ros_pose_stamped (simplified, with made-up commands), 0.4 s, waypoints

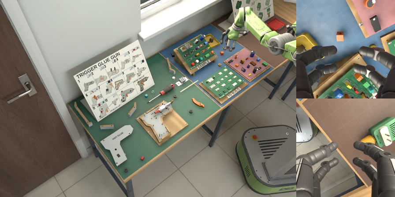R 502 -36 868, 10 0 -100, 100 0 10, 29, tips 18 -22 146, 18 23 146, -18 22 146, -18 -23 147. L 538 380 828, 1 24 -97, -100 5 0, 36, tips 18 30 132, 18 -22 131, -18 -23 131, -18 23 131. Base. Camera -662 1014 2009, 58 -6 -81, -11 -99 0
right_pose: {position: {x: 0.5023, y: -0.0364, z: 0.8683}, orientation: {x: 0.705, y: 0.707, z: 0.034, w: 0.036}}
right_gripper: {position: 0.0286}
right_thumb: {thumb_x: 0.0179, thumb_y: -0.0219, thumb_z: 0.1463}
right_index: {index_x: 0.0184, index_y: 0.0227, index_z: 0.1462}
right_middle: {middle_x: -0.0184, middle_y: 0.0220, middle_z: 0.1463}
right_ring: {ring_x: -0.0184, ring_y: -0.0227, ring_z: 0.1465}
left_pose: {position: {x: 0.5379, y: 0.3805, z: 0.8284}, orientation: {x: -0.684, y: 0.720, z: 0.083, w: 0.085}}
left_gripper: {position: 0.0358}
left_thumb: {thumb_x: 0.0182, thumb_y: 0.0296, thumb_z: 0.1318}
left_index: {index_x: 0.0184, index_y: -0.0222, index_z: 0.1307}
left_middle: {middle_x: -0.0184, middle_y: -0.0227, middle_z: 0.1308}
left_ring: {ring_x: -0.0184, ring_y: 0.0226, ring_z: 0.1305}
base: {forward: 0.0000, left: 0.0000, turn_left: 0.000}

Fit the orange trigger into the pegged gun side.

right_pose: {position: {x: 0.5022, y: -0.0364, z: 0.8684}, orientation: {x: 0.705, y: 0.707, z: 0.034, w: 0.036}}
right_gripper: {position: 0.0289}
right_thumb: {thumb_x: 0.0179, thumb_y: -0.0220, thumb_z: 0.1463}
right_index: {index_x: 0.0184, index_y: 0.0226, index_z: 0.1462}
right_middle: {middle_x: -0.0184, middle_y: 0.0221, middle_z: 0.1462}
right_ring: {ring_x: -0.0184, ring_y: -0.0228, ring_z: 0.1465}
left_pose: {position: {x: 0.5466, y: 0.3898, z: 0.8124}, orientation: {x: -0.687, y: 0.716, z: 0.083, w: 0.090}}
left_gripper: {position: 0.0224}
left_thumb: {thumb_x: 0.0182, thumb_y: 0.0208, thumb_z: 0.1292}
left_index: {index_x: 0.0184, index_y: -0.0156, index_z: 0.1280}
left_middle: {middle_x: -0.0184, middle_y: -0.0160, middle_z: 0.1279}
left_ring: {ring_x: -0.0184, ring_y: 0.0164, ring_z: 0.1283}
